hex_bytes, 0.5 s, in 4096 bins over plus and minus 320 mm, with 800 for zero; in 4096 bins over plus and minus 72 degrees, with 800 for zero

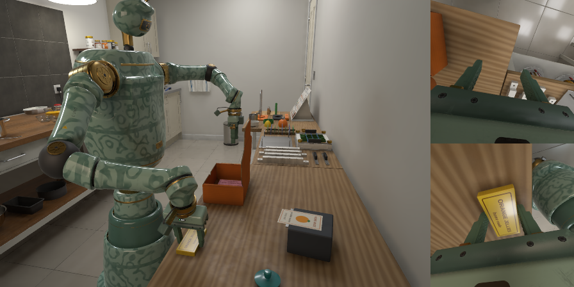R -85 481 666, 6 97 24, -97 -1 26, 55. L 86 358 1295, 0 100 -1, 23 1 97, 73. Base. Camera 500, -1 28 96, 100 3 0

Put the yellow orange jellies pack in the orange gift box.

7EF8027B780080080088180080080080080080055C800800800
